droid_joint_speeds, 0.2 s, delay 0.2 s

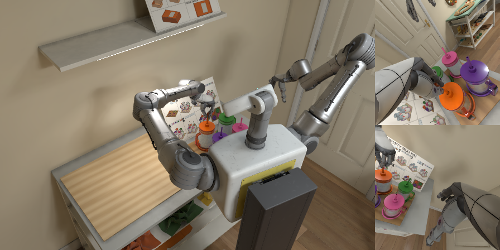R joints -3 145 -31 131 44 -3 90, 490 -465 386, 0 0 -100, 100 0 0, 104, tips 9 -10 133, 25 112 135, 7 113 135, -11 113 131. L joints 90 24 -84 80 114 -44 -32, 639 -146 245, 0 -3 -100, 8 100 -3, 0, tips 17 -42 135, 26 -57 136, 7 -53 136, -11 -45 67. Torso joints 812. Base. Camera -547 536 1320, 69 -33 -64, -42 -91 1

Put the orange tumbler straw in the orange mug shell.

[0.00, 0.01, 0.00, 0.00, 0.00, 0.01, 0.00, 0.00, 0.000, 0.000, 0.000, 0.000, 0.000, 0.000, 0.000, 0.000, 0.000, 0.000, 0.000, 0.000, -0.06, -0.03, 0.00, -0.03, -0.05, 0.02, -0.01, 1.00, 0.000, 0.000, 0.000, 0.000, 0.000, 0.000, 0.000, 0.000, 0.000, 0.000, 0.000, 0.000, -0.002, 0.000, 0.000, 0.00]
